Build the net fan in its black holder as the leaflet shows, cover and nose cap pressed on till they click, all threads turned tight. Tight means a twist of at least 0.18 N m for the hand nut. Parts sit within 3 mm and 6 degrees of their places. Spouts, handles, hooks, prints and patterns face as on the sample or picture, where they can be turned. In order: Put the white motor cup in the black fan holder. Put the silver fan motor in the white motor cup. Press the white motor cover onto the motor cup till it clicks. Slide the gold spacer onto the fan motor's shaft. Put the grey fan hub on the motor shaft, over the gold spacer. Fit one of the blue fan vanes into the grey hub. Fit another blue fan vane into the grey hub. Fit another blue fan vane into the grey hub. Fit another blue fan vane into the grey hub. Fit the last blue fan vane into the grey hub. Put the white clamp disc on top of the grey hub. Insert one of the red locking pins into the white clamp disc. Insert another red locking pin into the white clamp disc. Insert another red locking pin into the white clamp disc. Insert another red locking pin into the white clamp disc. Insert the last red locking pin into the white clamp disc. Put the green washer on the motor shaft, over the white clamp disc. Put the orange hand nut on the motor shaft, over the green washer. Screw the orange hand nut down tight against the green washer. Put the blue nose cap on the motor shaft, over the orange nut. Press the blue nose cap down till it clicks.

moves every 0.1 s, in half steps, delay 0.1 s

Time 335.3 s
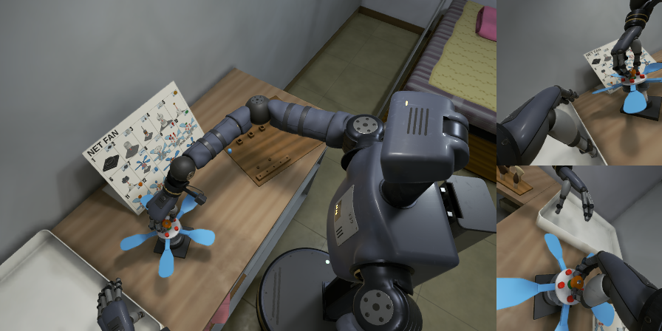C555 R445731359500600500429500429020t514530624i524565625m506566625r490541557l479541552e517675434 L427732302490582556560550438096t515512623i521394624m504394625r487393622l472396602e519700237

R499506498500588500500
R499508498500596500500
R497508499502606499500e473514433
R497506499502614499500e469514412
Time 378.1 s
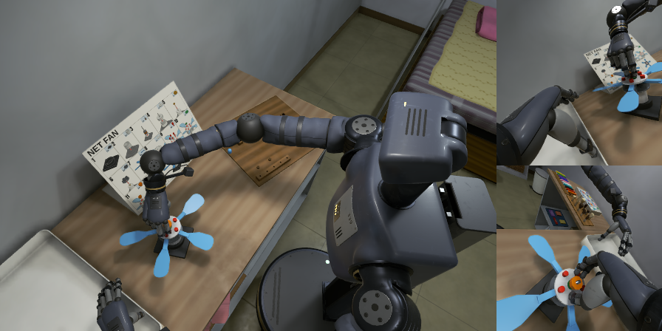C555 R445732359500600499507499400035t514522625i524571626m506571625r490540566l478539559e510678417 L426732302490582556560550438096t515512623i521394624m504394625r487393622l472396602e519700237

R501500502
hold
hold
R501500497
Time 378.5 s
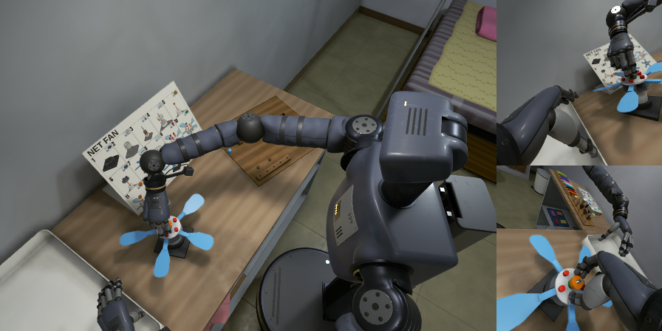C555 R445732359500600500508500400035t514522625i524571626m506571625r490540566l478539559e510678416 L426732302490582556560550437096t515512623i521394624m504394625r487393622l472396602e519700237

hold
hold
hold
hold
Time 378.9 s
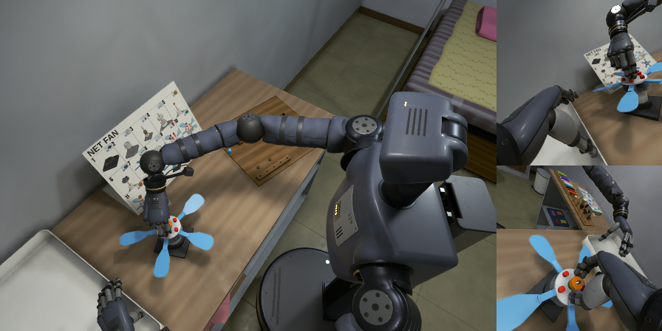C555 R445732359500600500508500400035t514522625i524571626m506571625r490540566l478539559e510678416 L426732302490582556560550438096t515512623i521394624m504394625r487393622l472396602e519700237

Rt501502500i500498500
Rt501506500i500494500m500492501
Rt500506500m500490501
Rt500506500i500494500m500495500
Rt500501500i500497500m500498499
Rt501510497i499495498m500495497r500501499l501500499
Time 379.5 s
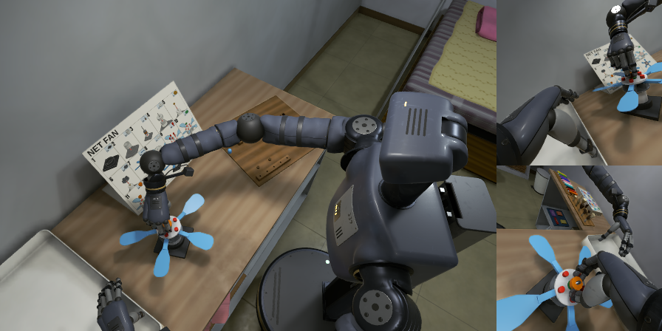C555 R445732359500600500508500400024t515526625i524566626m506565626r490540566l478539559e510678416 L426732302490582556560550438096t515512623i521394624m504394625r488393622l472396602e519700237

Rt501517494i498493497m500491496r500500497l501500497
R500500500500502500500t501518495i499493498m500491497
R500502500498508501500i499492498m500491497r500500497l501500497
R502504499500534500500r500500497
R503506501500566500500r500500497l500500498
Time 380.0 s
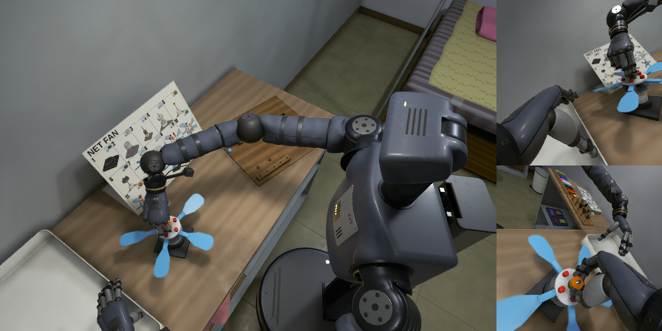C555 R445732359500600500505500400021t515529624i524564625m506564625r490540563l479540556e510678417 L426732302490582556560550438096t515512623i521394624m504394625r487393622l472396602e519700237

R503508501500584500500t503519494i498492497m500490496r500500497l500500498
R503508501500584500500t504521493i498491497m500489496l500500498
R502506499500578500500t504524492i498490497m499488495r500501498l500501498
R500506500500576500500r500501498l500501498
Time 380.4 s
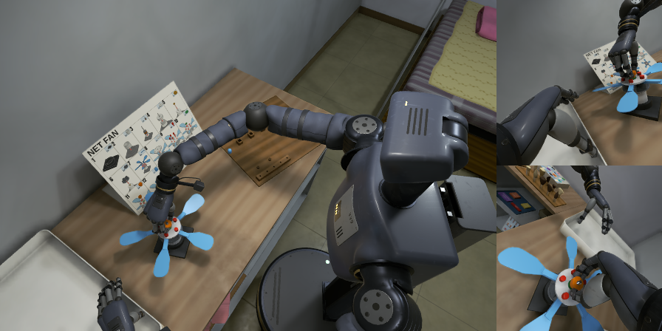C555 R445732359500600500454500411021t514529624i524564625m506564625r490540559l479540553e515678430 L427732302490582556560550437096t515512623i521394624m504394625r487393622l472396602e519700237

R500506500500576500500t504523492
R502508499500574500500r499501499l500501499
R500506500500580500500
R500506500502590499500
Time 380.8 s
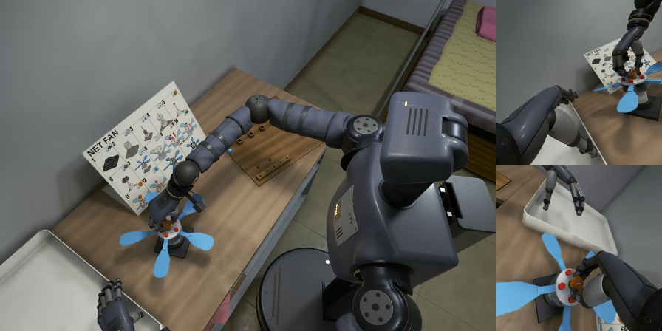C555 R445732359500600500415500448020t514529624i523564625m505564625r490541557l478541552e516674434 L427732302490582556560550438096t515512623i521394624m504394625r487393622l472396602e519700237

R499506498502600499500i499489496r500502499
R499506498502606499500
R499506498502608499500e472516413
R499506498502610499500
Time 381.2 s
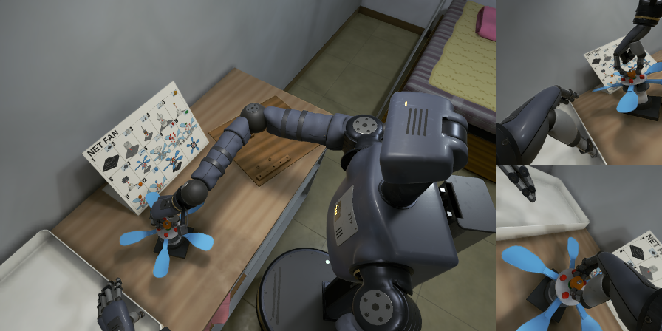C555 R445732359500600499401500515020t514529624i524564625m505564625r490543556l478541551e512677424 L426732302490582556560550438096t515512623i521394624m504394625r487393622l472396602e519700237

R499506498503610501500e476510392
R502506499502610499500
R502506499502606499500e487498387
R502506499501598497500e491480389
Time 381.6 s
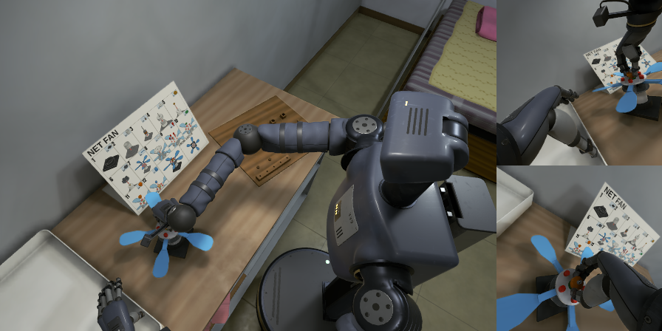C555 R444732358499600499441500581020t514529624i524564625m505564625r490543556l478541551e508680403 L427732302490582556560550438096t515512623i521394624m504394625r487393622l472396602e519700237

R500506500502588499500e493466390
R500504500502560499500
R502504499502526499500
R502504499499506498500
